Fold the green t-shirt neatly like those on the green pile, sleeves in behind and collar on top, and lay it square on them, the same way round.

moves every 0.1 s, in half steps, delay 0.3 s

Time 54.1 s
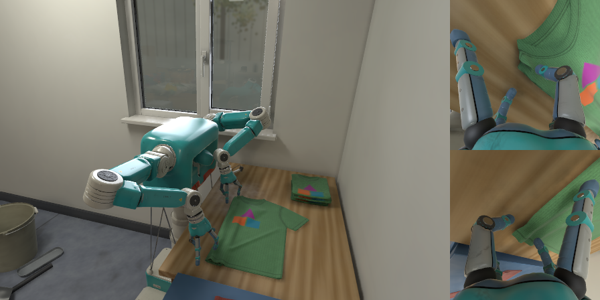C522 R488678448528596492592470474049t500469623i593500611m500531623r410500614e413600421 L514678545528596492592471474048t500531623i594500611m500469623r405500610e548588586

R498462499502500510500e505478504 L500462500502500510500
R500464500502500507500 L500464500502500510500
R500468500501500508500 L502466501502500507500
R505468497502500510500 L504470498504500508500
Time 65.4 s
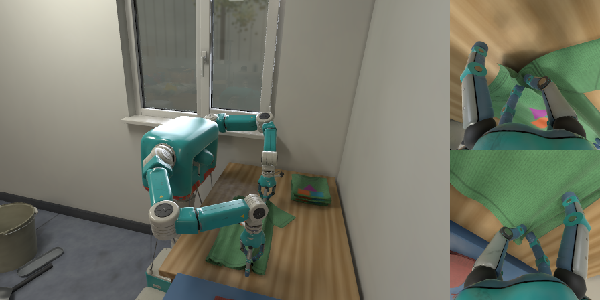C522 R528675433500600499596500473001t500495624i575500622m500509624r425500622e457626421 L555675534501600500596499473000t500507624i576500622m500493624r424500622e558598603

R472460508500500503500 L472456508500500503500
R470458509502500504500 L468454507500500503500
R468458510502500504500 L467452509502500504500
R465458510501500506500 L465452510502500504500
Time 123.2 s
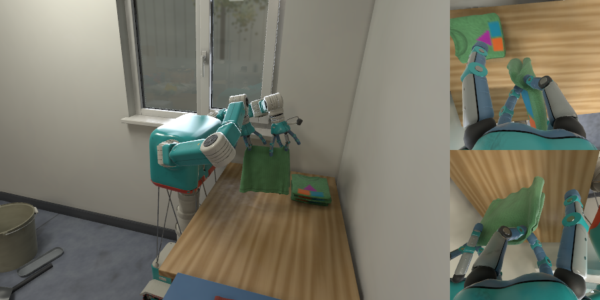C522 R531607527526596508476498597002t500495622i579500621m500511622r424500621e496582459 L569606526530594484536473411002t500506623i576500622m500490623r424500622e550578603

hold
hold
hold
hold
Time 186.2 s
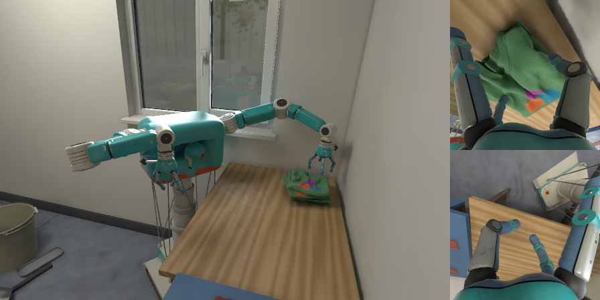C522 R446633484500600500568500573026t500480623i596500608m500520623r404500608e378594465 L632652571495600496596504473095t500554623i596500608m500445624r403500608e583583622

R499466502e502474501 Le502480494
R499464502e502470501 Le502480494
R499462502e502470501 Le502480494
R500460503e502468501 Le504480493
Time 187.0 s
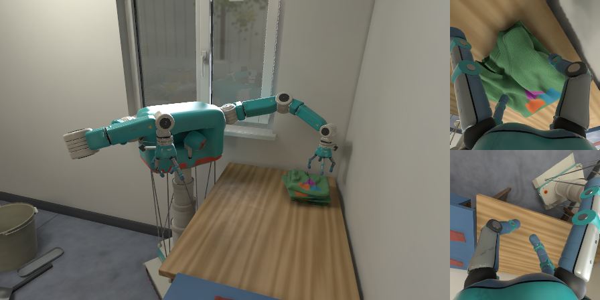C522 R446618484500600500568500573026t500480623i596500608m500520623r404500608e378582465 L632652571495600496596504473095t500554623i596500608m500445624r403500608e584574620

R499464502e500470500 L500496503e504484493
R499460502e500466500 Le503482490
R499456502e500462500 Le502482488
R499458502e500464500 Le502484491
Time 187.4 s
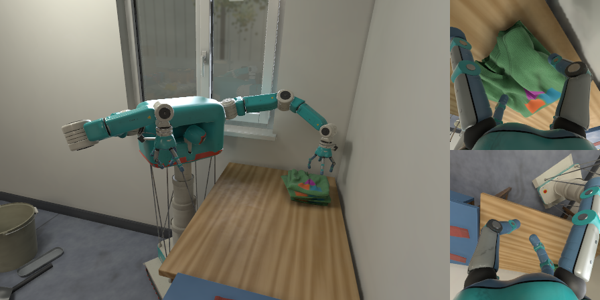C522 R446609484500600500568500573026t500480623i596500608m500520623r404500608e378574465 L632652571495600496596504473095t500554623i596500608m500445624r403500608e585570618

R499456502e502464501 Le503484490
R500456503e502462501 Le502482488
R499460502e500464500 L499496502e502484488
R499458502e500464500 Le500486490
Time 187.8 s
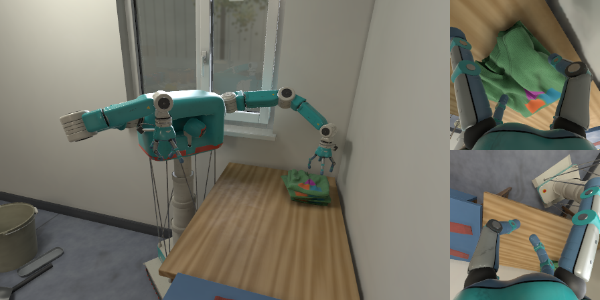C522 R446600484500600501568499573026t500480623i596500608m500520623r404500608e378566465 L632652571495600496596504473095t500554623i596500608m500445624r403500608e586566616

R499458502e500464500 Le500488490
R499458502e500466500 Le499488489
R499464502e500470500 Le499490489
R499468502e500472500 Le499492492
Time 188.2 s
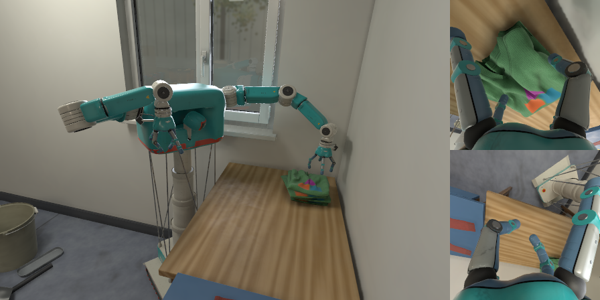C522 R446591484500600500568500573026t500480623i596500608m500520623r404500608e379558465 L632652571495600496596504473095t500554623i596500608m500445624r403500608e586563613

R499468502e501474498 Le499492492
R499464502e501470498 Le497492487
R499462502e500464500 L499496502e496492486
R499464502e500464500 Le495494488
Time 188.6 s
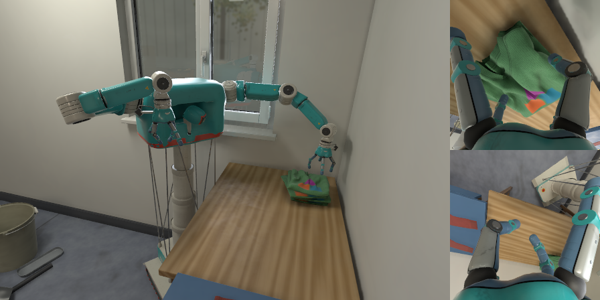C522 R446583484500600500568500573026t500480623i596500608m500520623r404500608e379551465 L632652571495600496596504473095t500554623i596500608m500445624r403500608e586560611

R500468503e500470500 Le496496489
R500470503e500476500 Le495498491
R499472502e500478500 Le495500493
R499474502e500480500 Le495498493
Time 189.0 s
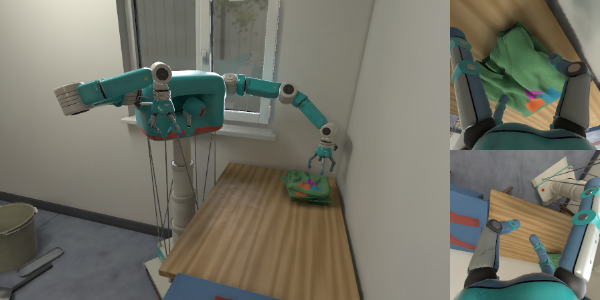C522 R446575484500600500568500573026t500480623i596500608m500520623r404500608e379542465 L632652571495600496596504473095t500554623i596500608m500445624r403500608e585559607

R497478503e500484500 Le495500493
R499478502e501486498 Le495500493
R499482502e501490498 L499494502e497500495
R499488502 Le497498497
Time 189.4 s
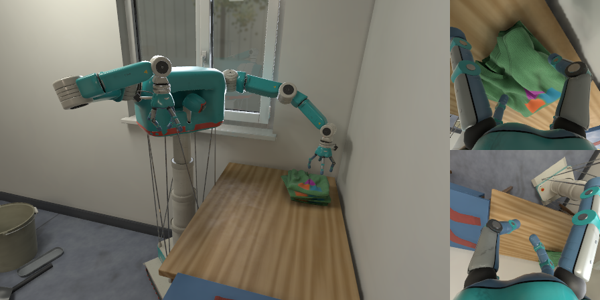C522 R446571484500600500568500573026t500480623i596500608m500520623r404500608e379538465 L632652571495600496596504473095t500554623i596500608m500445624r403500608e584558606

R499490502
hold
hold
hold
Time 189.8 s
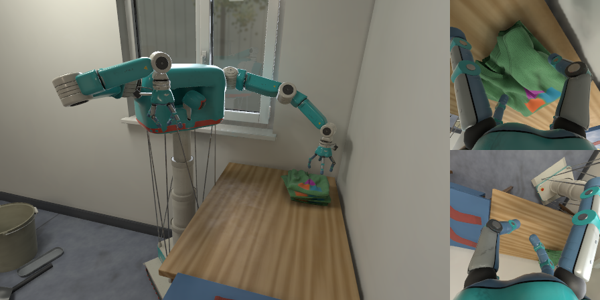C522 R446568484500600501568500573026t500480623i596500608m500520623r404500608e379536465 L632652571495600496596504473095t500554623i596500608m500445624r403500608e583558605

L494494501501506498500
L487492500501510496500
L484492500501510496500
L482492500501510496500
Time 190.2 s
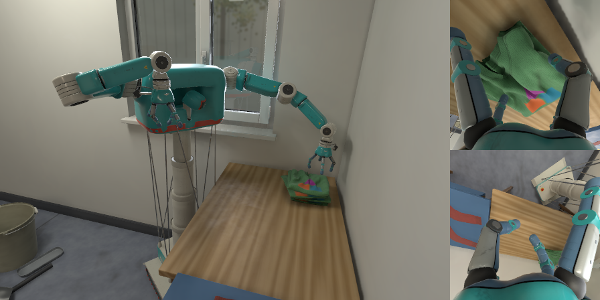C522 R446568484500600500568500573026t500480623i596500608m500520623r404500608e380536465 L632651571495600496596504471095t500554623i596500608m500445624r403500608e583557605

L479492501502514494500
L477490499502516494500
L472490500502516494500
L469490500504518493500
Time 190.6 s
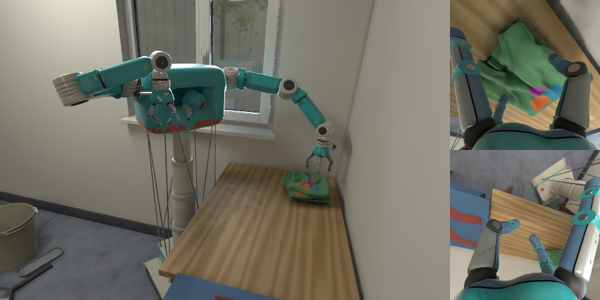C522 R446568484500600500568500573026t500480623i596500608m500520623r404500608e380536465 L629650571498600498593501464095t500554623i596500608m500445624r403500608e584553607

L466490500503522490500
L464492499503524490500
L460492498505526491500e500474503
L456494497506528489500e501480506
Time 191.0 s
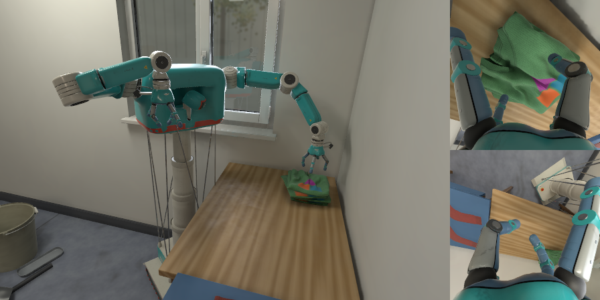C522 R446568484500600500568500573026t500480623i596500608m500520623r404500608e380536465 L623649570504600500588496452095t500554623i596500608m500445624r403500608e585545609

L453494497506530489500e500482500
L451496496507530488500e499484502
L451496496507530488500e500494500
L450498495507532488500e500498497
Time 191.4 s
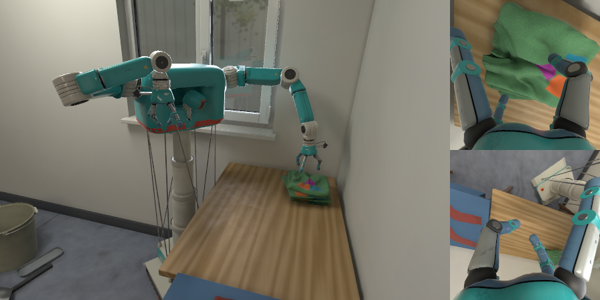C522 R446567484500600500568500573026t500480623i596500608m500520623r404500608e380535465 L614648570513599502575492435095t500554623i596500608m500445624r403500608e585539609

L450502495507532488500e500504497
L450506495509530489500e501518496
L453510495509528489500e499520492
L455516494509528489500e500524482
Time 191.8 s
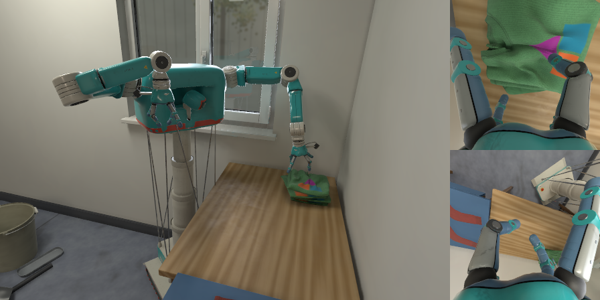C522 R446568484500600500568500573026t500480623i596500608m500520623r404500608e380536465 L602648569524597503554489416095t500554623i596500608m500445624r403500608e585537609

L457522496509526489500e497526479
L461522494508524491500e495522472
L463526495506522492500e493526471
L464526496506520492500e491526470
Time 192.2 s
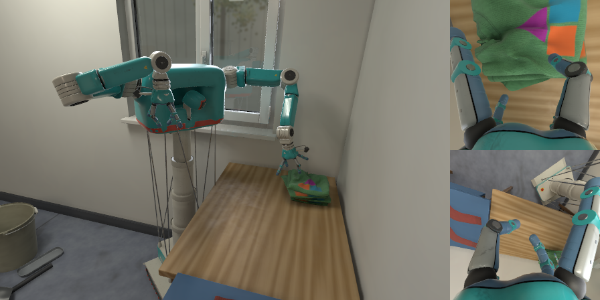C522 R446568484500600500568500573026t500480623i596500608m500520623r404500608e379536465 L593651567532595504536492407095t500554623i596500608m500445624r403500608e585541607

L470524499506518492500
L474522497505514494500
L477520497504512495500
L480518496504512495500
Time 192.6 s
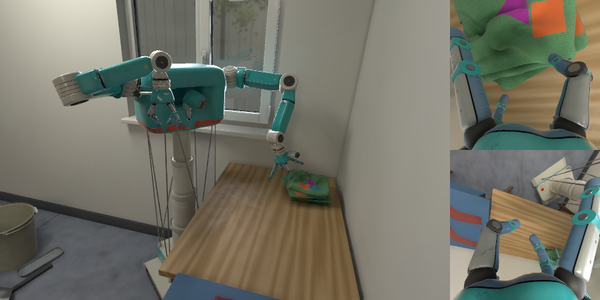C522 R446568484500600500568500573026t500480623i596500608m500520623r404500608e379535465 L585658566539592503518495402095t500554623i596500608m500445624r403500608e583548599

L481516498504510495500
L484514500504508498500
L487512500504508498500
L488508498503506497500
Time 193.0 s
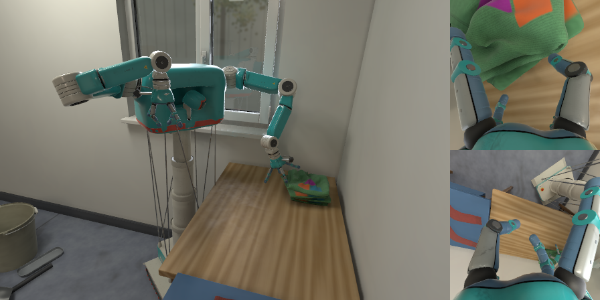C522 R446568484500600500568500573026t500480623i596500608m500520623r404500608e379535465 L581662565542591502510498401095t500554623i596500608m500445624r403500608e582552596

L493504499501504498500
hold
hold
hold
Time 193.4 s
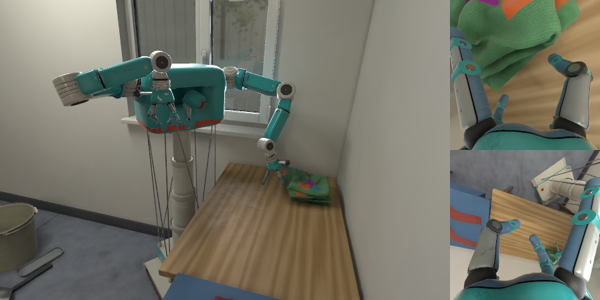C522 R446568484500600500568500573026t500480623i596500608m500520623r404500608e379535465 L578665564544590502505500400095t500554623i596500608m500445624r403500608e580555593

L500504503
L502512501
L504518501
L504520501
L504520501
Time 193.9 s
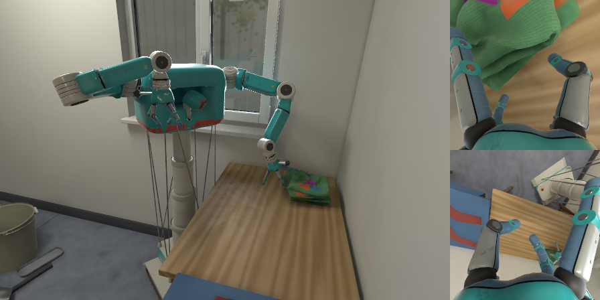C522 R446568484500600500568500573026t500480623i596500608m500520623r404500608e379535465 L578666565544590502505500400095t500554623i596500608m500445624r403500608e580556593

L504518501
L507514501
L507512501
L507506501
